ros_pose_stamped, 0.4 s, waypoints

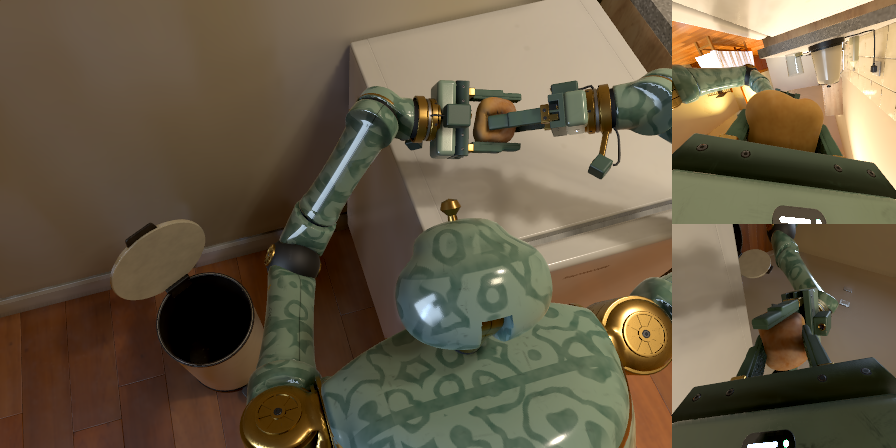R 508 -178 1019, 36 85 -38, -33 50 81, 46. L 509 -198 1017, -25 -96 -9, 85 -26 45, 64. Camera 75 192 1707, 44 -11 -89, -27 -96 -1
right_pose: {position: {x: 0.5084, y: -0.1779, z: 1.0191}, orientation: {x: -0.049, y: 0.830, z: 0.500, w: 0.244}}
right_gripper: {position: 0.0457}
left_pose: {position: {x: 0.5086, y: -0.1981, z: 1.0166}, orientation: {x: 0.673, y: 0.306, z: -0.422, w: 0.525}}
left_gripper: {position: 0.0637}

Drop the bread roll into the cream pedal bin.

right_pose: {position: {x: 0.5084, y: -0.1776, z: 1.0191}, orientation: {x: -0.050, y: 0.830, z: 0.500, w: 0.244}}
right_gripper: {position: 0.0450}
left_pose: {position: {x: 0.5073, y: -0.2002, z: 1.0169}, orientation: {x: 0.673, y: 0.306, z: -0.421, w: 0.525}}
left_gripper: {position: 0.0626}
